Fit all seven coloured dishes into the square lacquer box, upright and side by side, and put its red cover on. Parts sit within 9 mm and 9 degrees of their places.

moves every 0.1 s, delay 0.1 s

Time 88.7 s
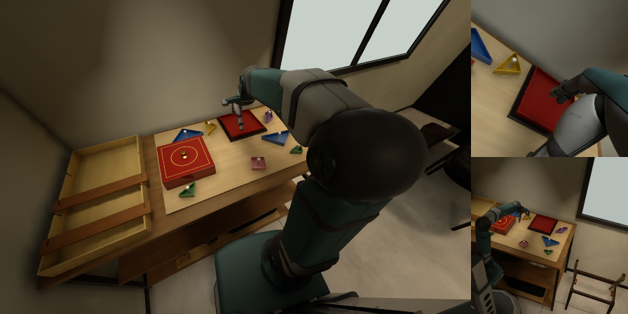C548 R499596392499600500478500597096t515488623i521606624m504606625e530529279

hold
B500500498
B500500493
B499500485
B498500476
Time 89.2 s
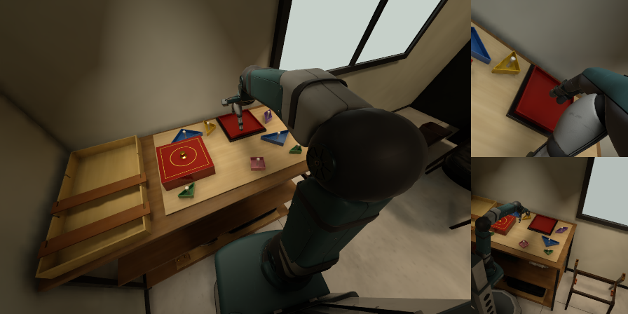C548 R499596392499600500478500597096t515488623i521606624m504606625e530529279

R501500500 B498500468
B498500461
B498500454
B497500447
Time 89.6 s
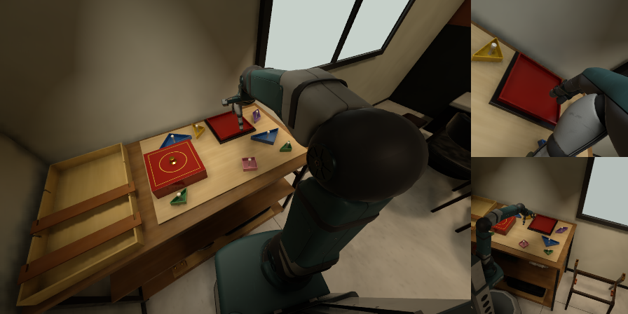C548 R499596392499600500478500597096t515488623i521606624m504606625e530529279

R501500500 B497500441
B497500436
B496500431
B496500427
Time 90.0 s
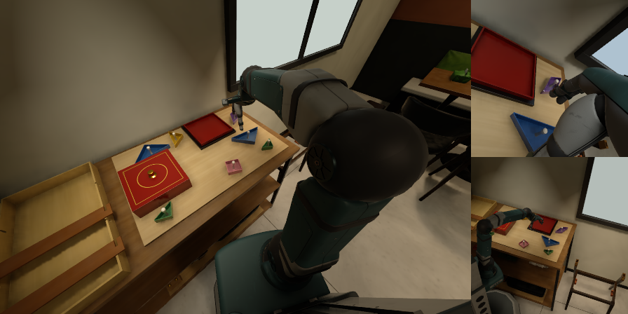C548 R499597392499600500478500598096t515488623i521606624m504606625e530529279

R501499500 B496500422
B496500419
B495500416
B495500413
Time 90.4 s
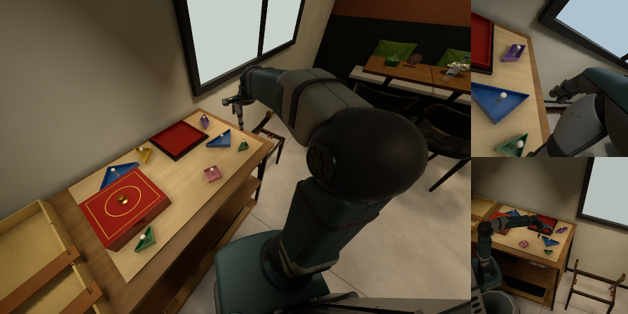C548 R500596392499600500478500598096t515488623i521606624m504606625e530529280

B495500412
B495500412
B495500412
B495500413
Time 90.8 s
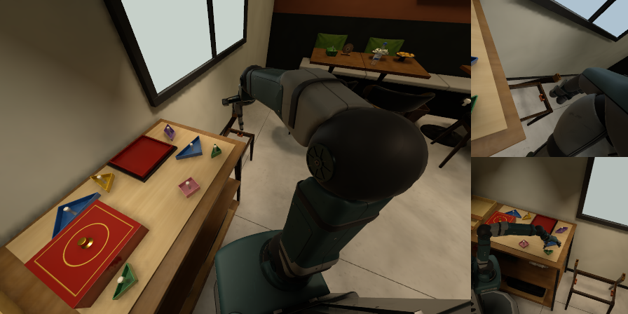C548 R500596392499600500478500598096t515488623i521606624m504606625e530529280

B495500415
B496500417
B496500420
B496500424
